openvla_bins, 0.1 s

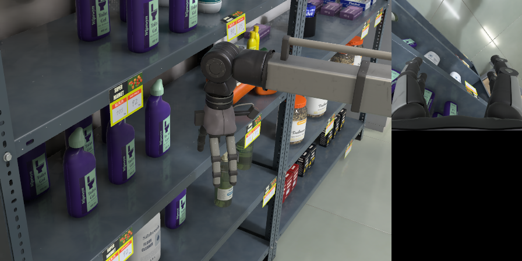R 46 72 1294, -3 87 49, 23 49 -84, 126, tips 18 -74 147, 18 74 147, -18 74 147, -18 -74 147. Camera 1617, 3 -87 -49

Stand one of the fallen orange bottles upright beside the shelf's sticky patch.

128 135 132 128 128 128 255 128 128 128 128 128 128 128 128 128 128 128 128
